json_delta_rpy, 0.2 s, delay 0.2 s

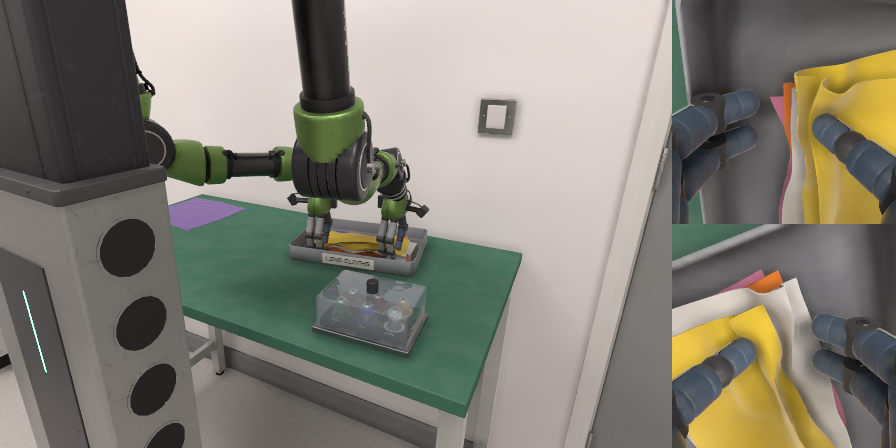R 561 -123 35, 0 0 -100, -100 1 0, 33, tips 0 -25 145, 12 24 147, -12 24 147. L 492 49 34, 0 0 -100, 97 23 0, 32, tips 0 26 146, 12 -23 147, -12 -23 147. Base. Camera -356 -534 469, 79 50 -35, 54 -84 0

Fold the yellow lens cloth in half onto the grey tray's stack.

{"right": {"position": {"x": 3.0, "y": 1.1, "z": 21.9}, "rotation": {"roll": 0.0, "pitch": 0.0, "yaw": 0.3}, "grip": 0.47}, "left": {"position": {"x": 7.7, "y": 2.9, "z": 22.9}, "rotation": {"roll": 0.0, "pitch": 0.1, "yaw": -1.0}, "grip": 0.49, "index": {"index_x": 0.0, "index_y": 3.1, "index_z": 0.1}, "middle": {"middle_x": 0.0, "middle_y": 2.7, "middle_z": 0.1}}}
